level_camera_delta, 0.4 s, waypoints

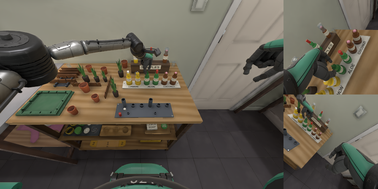R 370 192 259, 0 100 0, -18 0 98, 10, tips 15 29 125, 15 65 125, 6 43 74, -10 40 66, -21 39 59. L 34 350 509, 1 100 0, -49 0 -87, 16, tips 15 -25 124, 15 -69 126, 6 -43 74, -10 -40 66, -21 -39 59. Base. Head 0 42. Camera 463, 0 75 66, 100 0 0

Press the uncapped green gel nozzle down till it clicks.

R500500500500500500499t500500500i500499500m500500500r499500500l500500500 L500500500500500500495t500495500i500505500m500500500r500500499l500500500 B500500500
